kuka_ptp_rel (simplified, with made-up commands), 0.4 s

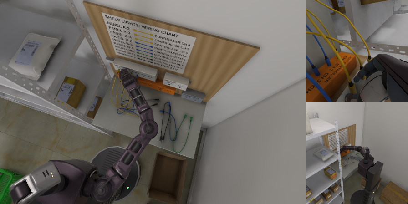R joints 91 24 -86 71 82 -49 -57, 674 -26 1068, 66 -18 -73, 3 98 -21, 15, tips 13 20 105, 12 57 105, 6 38 56, -8 35 50, -18 34 45. Torso joints 695. Base. Camera 250 -314 1977, 31 10 -94, 31 -95 1

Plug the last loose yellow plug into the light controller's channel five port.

PTP_REL {A1 1.64, A2 1.49, A3 -0.39, A4 4.83, A5 -2.84, A6 -1.14, A7 6.22}
GRIP(12.7)
SET_middle({middle_x 0.1, middle_y -0.1, middle_z 4.1})
SET_ring({ring_x 0.1, ring_y -0.8, ring_z 4.3})
SET_little({little_x 0.1, little_y -0.7, little_z 2.5})
